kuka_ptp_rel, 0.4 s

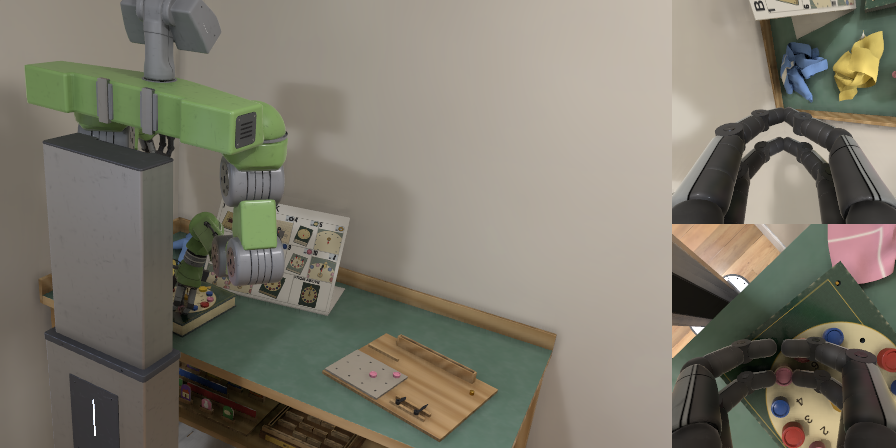R joints -50 -19 76 29 52 -102 31, 280 168 846, -25 22 -94, 66 75 0, 3, tips 18 -14 128, 18 6 126, -18 15 129, -18 -16 129. L joints 35 -10 95 48 67 -134 14, 530 426 1189, 52 1 -85, -84 17 -51, 0, tips 19 4 146, 18 -5 145, -18 -5 146, -18 4 146. Torso joints 780. Base. Camera -1028 -926 1816, 84 40 -37, 46 -88 9

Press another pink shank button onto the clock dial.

R: PTP_REL {A1 0.04, A2 -0.97, A3 1.48, A4 0.36, A5 0.43, A6 -1.04, A7 0.71}
R: GRIP(33.8)
R: SET_thumb({thumb_x 0.0, thumb_y -4.4, thumb_z 1.6})
R: SET_index({index_x 0.0, index_y 8.3, index_z 2.3})
R: SET_middle({middle_x 0.0, middle_y 13.2, middle_z 2.9})
R: SET_ring({ring_x 0.0, ring_y -14.3, ring_z 3.3})
L: PTP_REL {A1 0.05, A2 -0.44, A3 0.30, A4 0.27, A5 0.12, A6 -0.12, A7 0.08}
